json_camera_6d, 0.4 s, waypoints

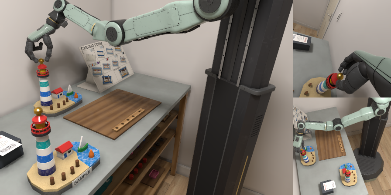R -505 -187 1155, -7 90 43, -91 12 -39, 29, tips 19 32 148, 31 79 149, 8 80 149, -13 48 79. Base. Camera 634, 6 -90 -43
{"arm": {"position": [-0.505, -0.187, 1.155], "rotation": [0.407, 0.421, -0.811, -0.911, 0.124, -0.393], "gripper": 0.029, "thumb": [0.019, 0.032, 0.148], "index": [0.031, 0.079, 0.149], "middle": [0.008, 0.080, 0.149], "ring": [-0.013, 0.048, 0.079]}, "base": [0.000, 0.000, 0.000]}

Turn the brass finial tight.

{"arm": {"position": [-0.505, -0.186, 1.155], "rotation": [0.529, 0.397, -0.750, -0.846, 0.184, -0.500], "gripper": 0.029, "thumb": [0.019, 0.032, 0.148], "index": [0.031, 0.079, 0.149], "middle": [0.008, 0.080, 0.149], "ring": [-0.013, 0.048, 0.079]}, "base": [0.000, 0.000, 0.000]}
